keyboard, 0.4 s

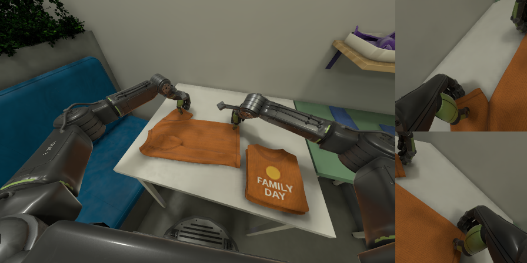R 180 467 455, -1 100 0, 14 0 99, 28, tips 15 25 124, 21 68 125, 4 69 125, -13 69 121, -27 72 109. L -74 468 565, 0 100 -1, -58 0 -81, 30, tips 15 -25 124, 21 -69 126, 4 -69 126, -12 -69 122, -27 -72 110. Base. Head 9 49. Camera 492, 0 75 66, 100 0 0

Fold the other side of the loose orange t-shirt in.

R> f10 w1 L> d4 f10 e1 x1
